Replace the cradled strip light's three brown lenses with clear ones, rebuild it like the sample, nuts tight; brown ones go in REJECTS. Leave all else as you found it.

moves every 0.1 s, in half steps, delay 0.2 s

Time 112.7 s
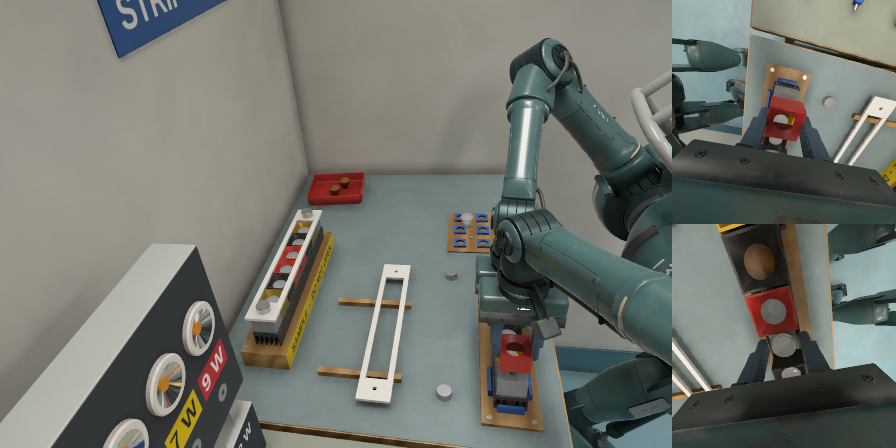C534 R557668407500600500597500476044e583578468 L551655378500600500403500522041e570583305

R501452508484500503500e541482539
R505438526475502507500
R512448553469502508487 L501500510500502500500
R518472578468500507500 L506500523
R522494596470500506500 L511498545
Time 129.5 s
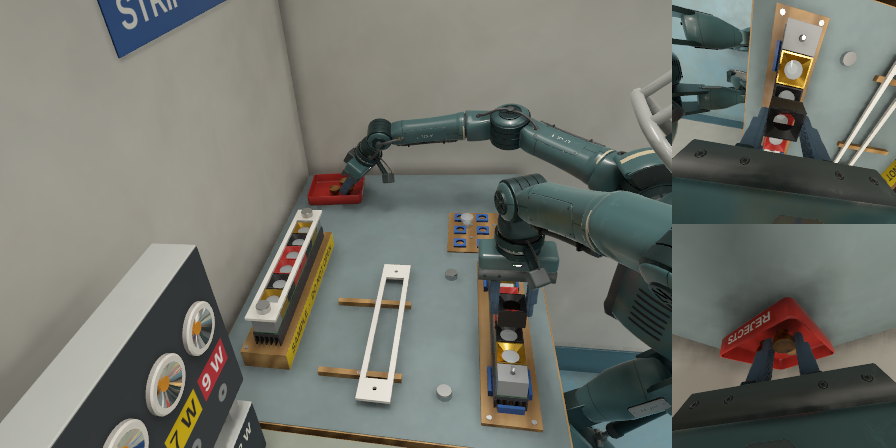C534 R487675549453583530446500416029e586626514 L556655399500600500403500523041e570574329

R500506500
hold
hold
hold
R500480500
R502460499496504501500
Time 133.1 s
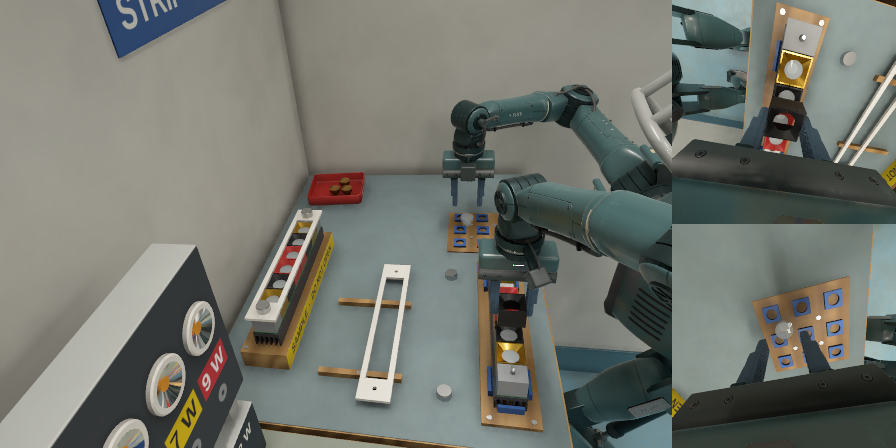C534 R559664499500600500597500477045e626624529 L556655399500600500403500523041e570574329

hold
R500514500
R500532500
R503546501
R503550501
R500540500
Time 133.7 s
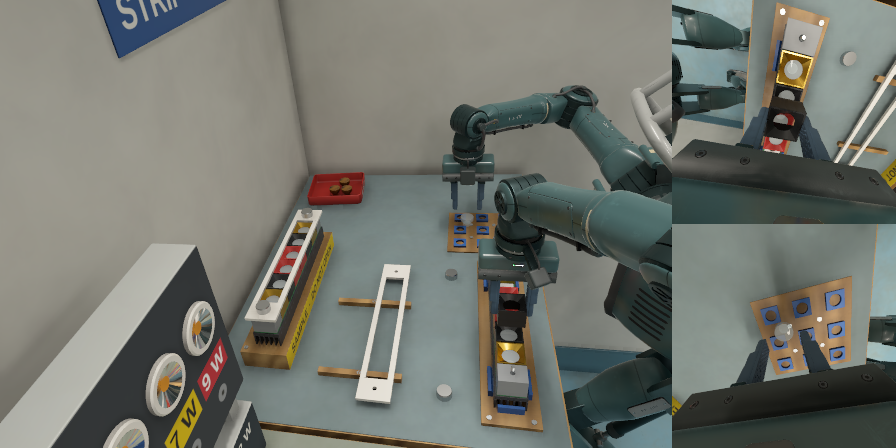C534 R559669499500600500597500477045e627626529 L556655399500600500403500523041e570574329

R500526500
R500512500
hold
R500500500
hold
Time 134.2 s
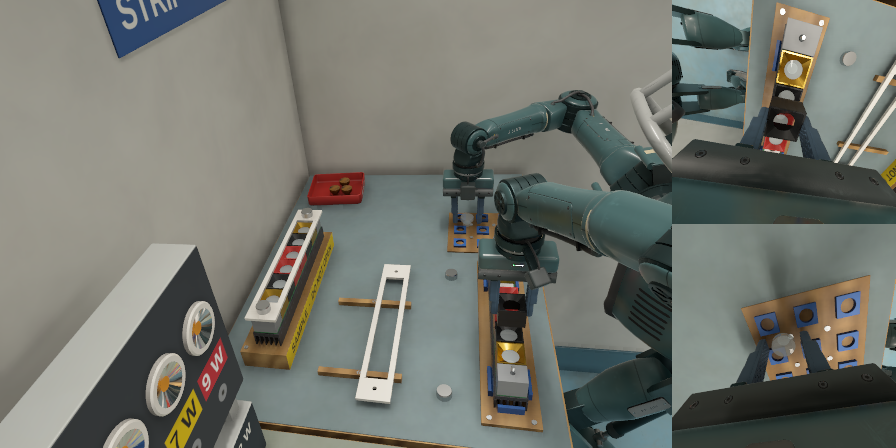C534 R560677499500600500597500477045e628628530 L556655399500600500403500523041e570574329

R500500500500500500479
hold
hold
hold
hold
hold
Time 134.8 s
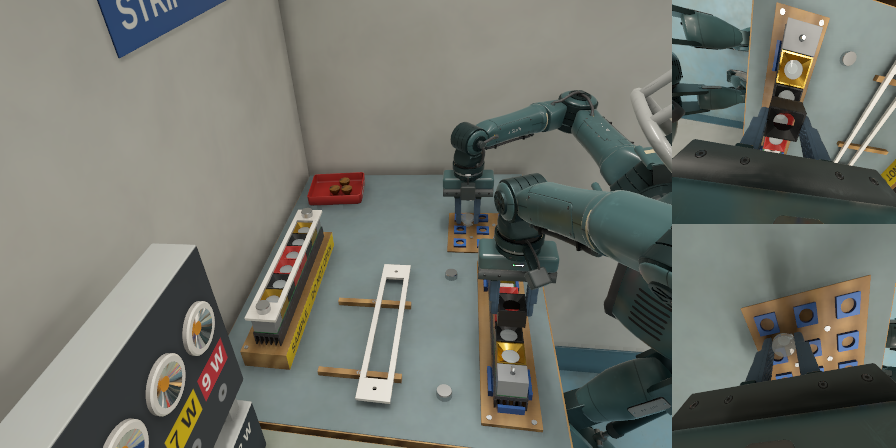C534 R560677499500600500597500477029e628628530 L556655399500600500403500523041e570574329

R500500500500500500494
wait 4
R500480500
R499458498
R502438480
R507430458e485466494
R512440428500500500500e478456491
R515458408498500501500e470454487
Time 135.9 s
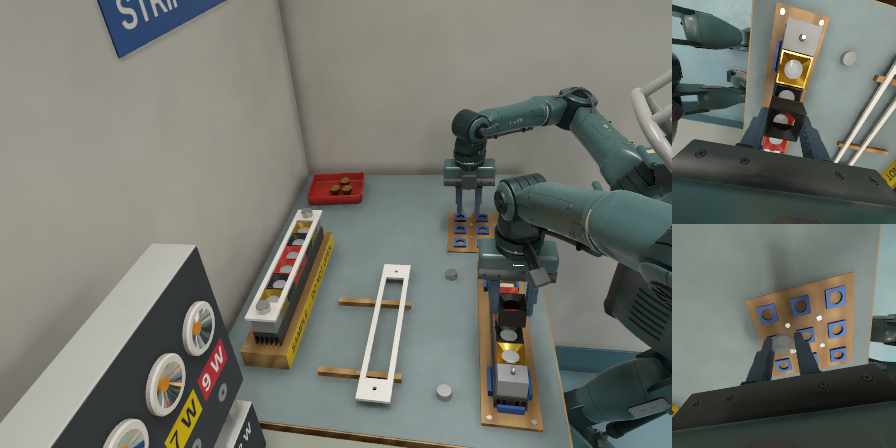C534 R560667496500600500597500477029e627626529 L556655399500600500403500523041e570574329

R516466399e465452484
R516468397e459446478
R513470396e452440470
R511474395498500501500e449438462
R504480393e441436452
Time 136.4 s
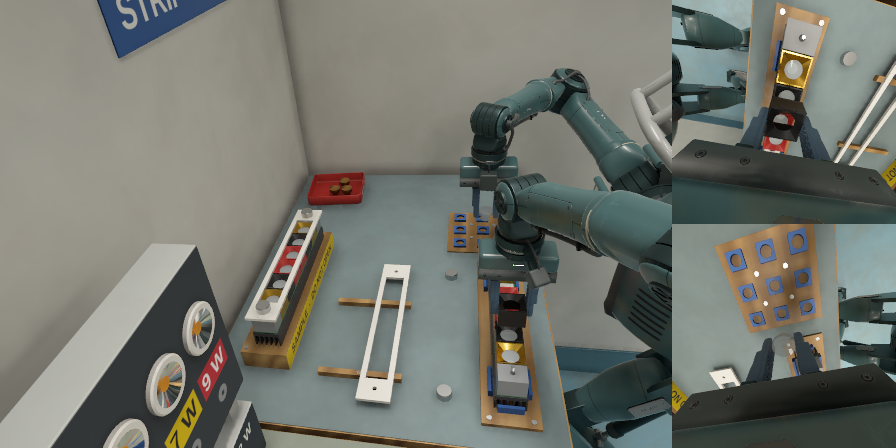C534 R565655469500600501597500477029e615609523 L556655399500600500403500523041e570574329

R497488391e434438444
R488494392e429442433
R483500394e431450426
R484504404
R486506420
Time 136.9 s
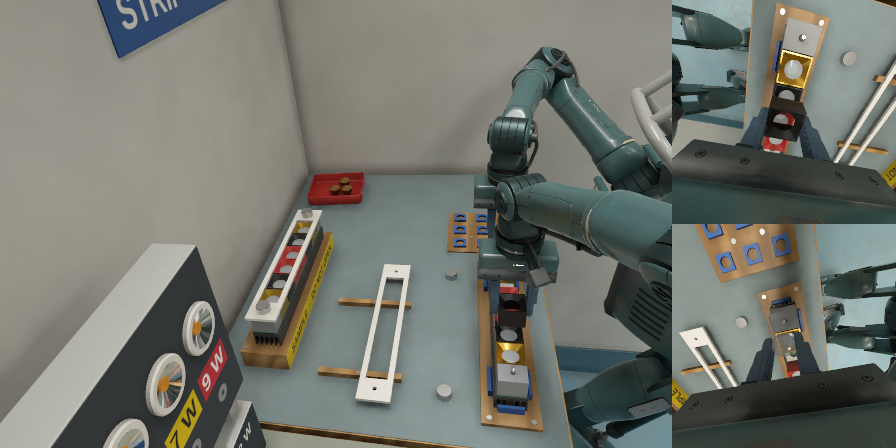C534 R564652440500600501597500477029e598593507 L556655399500600500403500523041e570574329

R491512450496498501500e474480460
R495516479e491488480
R498512494e500496494
R500506500500500500500
R500500500
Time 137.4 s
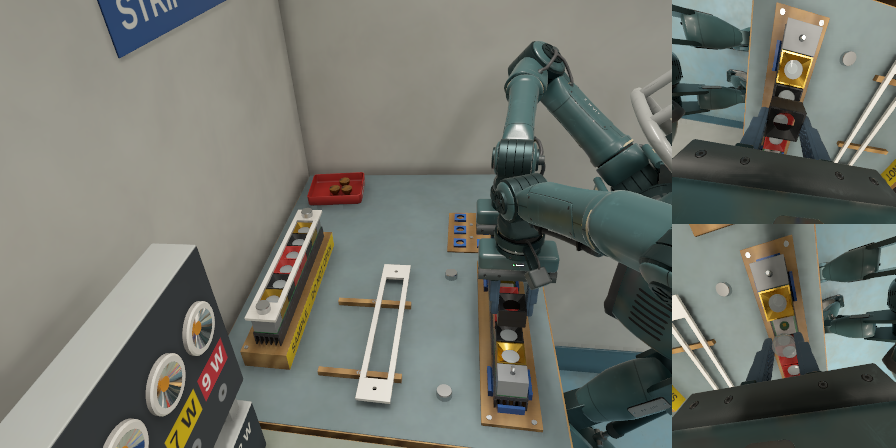C534 R562654429499600500597500478029e591588497 L556655399500600500403500523041e570574329

hold
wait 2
R500514500e499496496
R500530500e499492490
R502544499e495492487
R502550499e494492483
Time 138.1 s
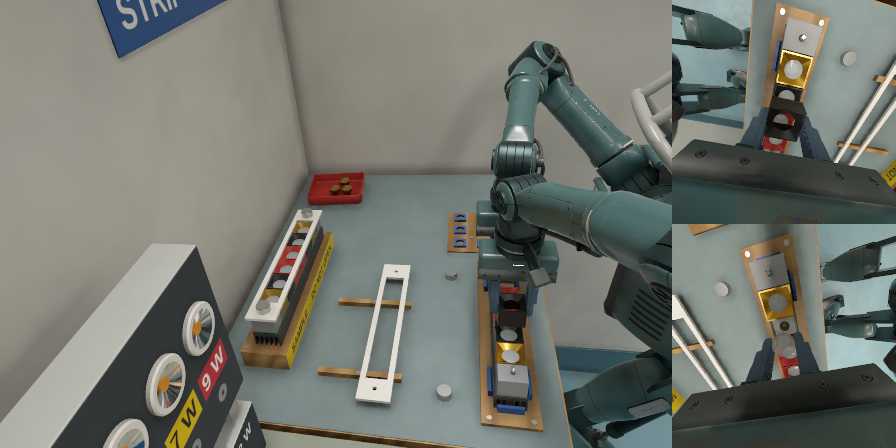C534 R562657429500600500597500477029e591587496 L556655399500600500403500523041e570574329

R500540500e495492485
R500524500e498494488
R502516499e497496492
R500512500e497498492
R500508500
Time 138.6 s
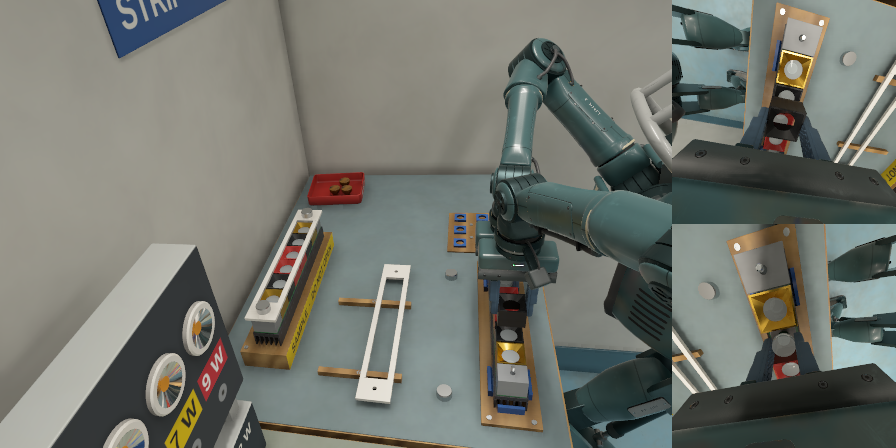C534 R562666429499600500597501477029e590585493 L556655399500600500403500523041e570574329

R500502500
hold
hold
R500502500499502498515
hold
R500502500500500500500
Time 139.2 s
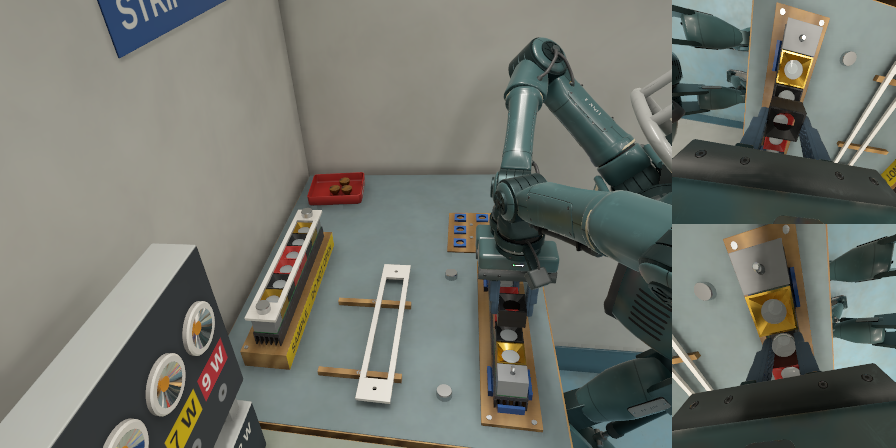C534 R562668429500600500597500477029e590585493 L556655399500600500403500523041e570574329

hold
hold
hold
R500490500
R500476500
